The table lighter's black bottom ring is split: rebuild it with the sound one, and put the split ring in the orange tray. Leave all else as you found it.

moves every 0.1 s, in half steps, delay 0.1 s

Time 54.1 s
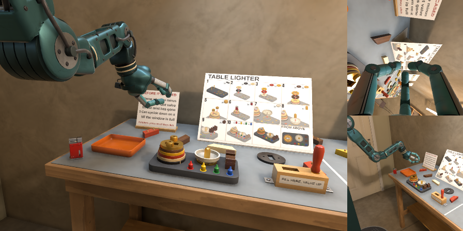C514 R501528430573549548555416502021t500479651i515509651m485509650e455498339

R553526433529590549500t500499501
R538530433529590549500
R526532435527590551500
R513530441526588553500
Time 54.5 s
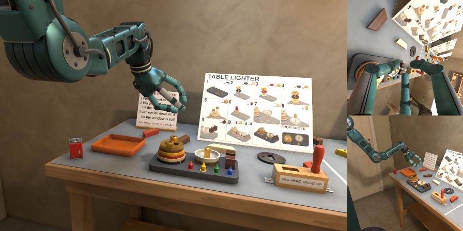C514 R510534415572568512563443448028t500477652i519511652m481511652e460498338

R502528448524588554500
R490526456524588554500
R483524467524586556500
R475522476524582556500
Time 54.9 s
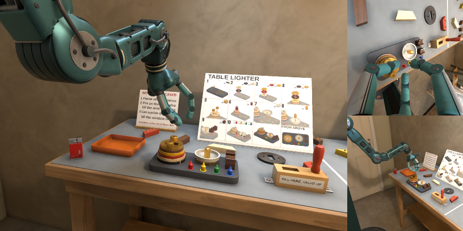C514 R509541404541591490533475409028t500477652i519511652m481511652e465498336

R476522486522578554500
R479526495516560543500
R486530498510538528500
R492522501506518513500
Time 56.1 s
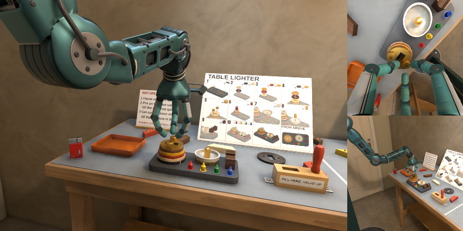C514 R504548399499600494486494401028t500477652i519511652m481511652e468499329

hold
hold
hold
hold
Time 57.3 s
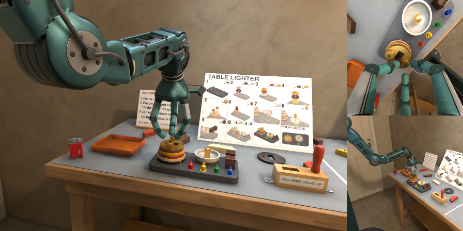C514 R503550399499600494486494401028t500477652i519511652m481511652e467499329

R500526500
R500516500
hold
hold
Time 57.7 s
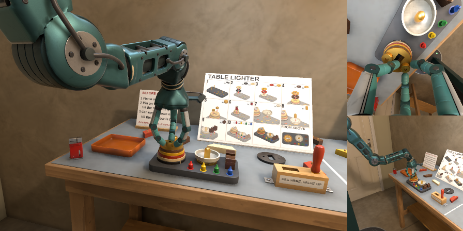C514 R503554399499600494486494401028t500477652i519511652m481511652e467499329

R500500500
Rt500503500i498499500m501499500
Rt500505500i496498500m503498500
Rt500505500
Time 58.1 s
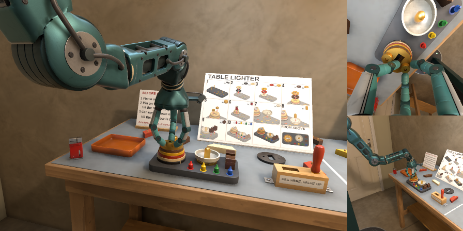C514 R503554399499600494486494401024t500480652i518510652m482510652e467499329

Rt500504500i496498500m503498500
Rt500502499i498499499m502499499
Rt500505497i493496496m507496496
Rt500509495i487493493m512493493
Rt500510495i486492492m514492493
R500498500500492500500
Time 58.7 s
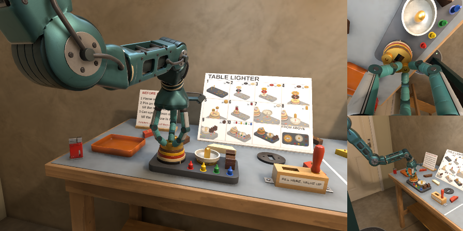C514 R503554399499600494486494401017t500484651i515508651m485509651e467500329

R500498500500452500500
R500498500500410500500
R500498500500384500500
R500498500500378500500
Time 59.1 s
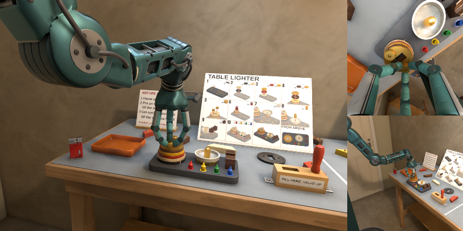C514 R503554399502600494527494404017t500484651i514508651m485509651e471497331

R500498500500378500500
R500498500500378500500
R502498500500378500500
R502498500500378498500
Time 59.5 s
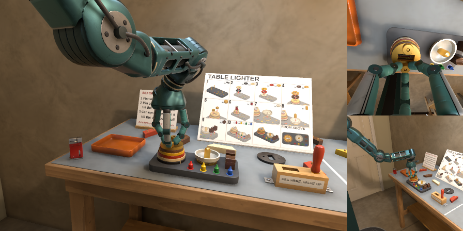C514 R503554399506600498590493458017t500484651i514508651m485509651e478488340

R502498500500378498500
R502498500500378498500
R504498501498380498500
R504498501498380498500
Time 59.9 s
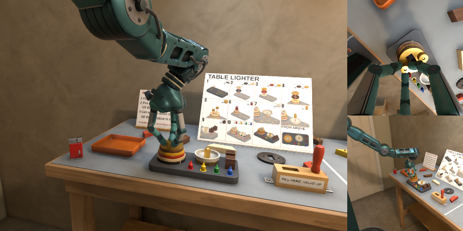C514 R503554399506600505591492540016t500484651i514508651m485509651e481477351

R504498503499378496500
R504498503499376496500
R502498502499376496500
R504500503499378496500
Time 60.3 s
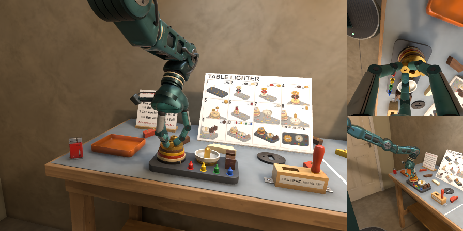C514 R503554398502600508529492595017t500484651i514508651m485509651e477474355

R503500505499378496500
R501500504499378496500
R501500504499378496500
R501500504499378496500
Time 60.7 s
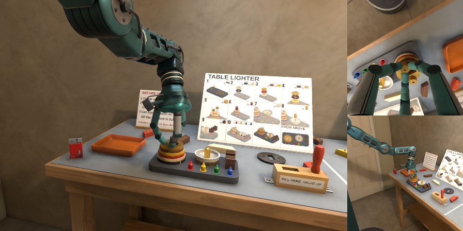C514 R503554398496600507457492590016t500484651i514508651m485509651e471482352

R501500504501376496500
R499500504500376498500
R499500504500378498500
R499500504502378498500
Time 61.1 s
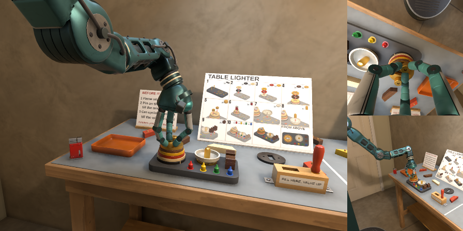C514 R503554399493600500402493516017t500484651i514508651m485509651e464494339

R499500504502378498500
R500500502502386498500
R500500502502428498500
R500500502502470498500
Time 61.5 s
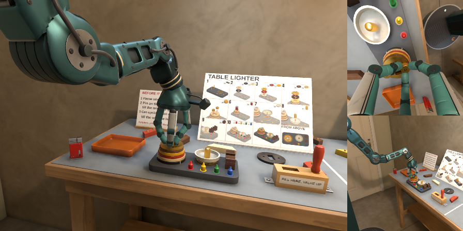C514 R503554399495600496416493446016t500484651i515508651m485508651e464499332

hold
hold
R500500500500504500500t500506497i491494495m509494495
R500500500500506502500t500502499i497498498m503498498
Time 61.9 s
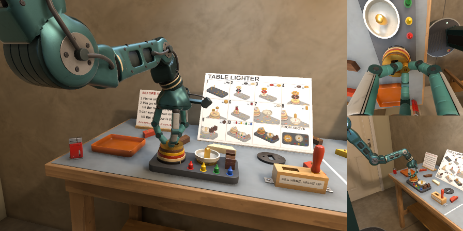C514 R503554399496600496424494435016t500484651i515508651m485509651e464500330

R500500500500508500500t500499500i501500500m499500500
R500500500500516500500t500499500
R498498500500554500500t500498500i501501500m499501500
R498498500500594502500t500498500i502501500m498501500
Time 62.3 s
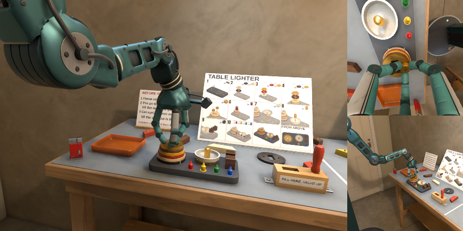C514 R503554399495600497418494443020t500482651i516509652m484509652e463499332

R500498500498616500500
R502498500498620500500
R500496500500620500500
R500496500500620500500t500498500
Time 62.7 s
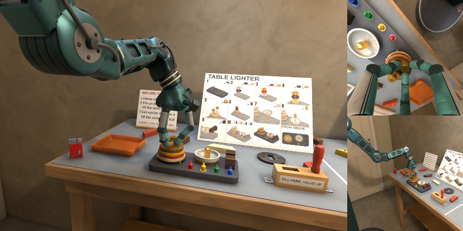C514 R503554399494600502402493519024t500481651i518510652m482510652e465493341

R500498500500620500500i501501500m499500500
R500498500500620500500
R500498498500620502500t500499501
R500498500500620502500t500499501i501500501m499501501
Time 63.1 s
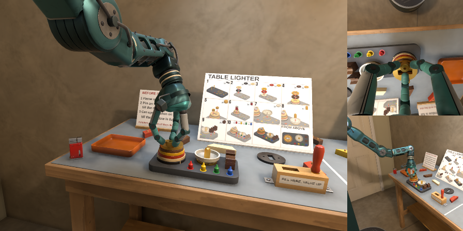C514 R503553399497600507449493586026t500479651i519511652m481511652e471482351

R500500500500620502500t500499501
R500498500500620502500t500499500
R502498498500620502500
R500498500502620502500
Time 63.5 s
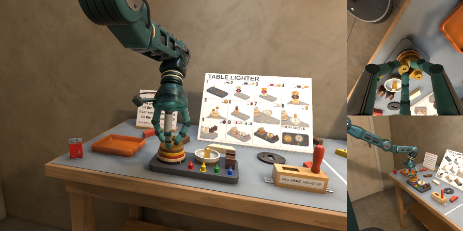C514 R503553399503600507530493595029t500478652i520511653m480511653e479471357

R500500500502620502500
R500502498502620502500
R502500500502620502500
R500500500500620502500
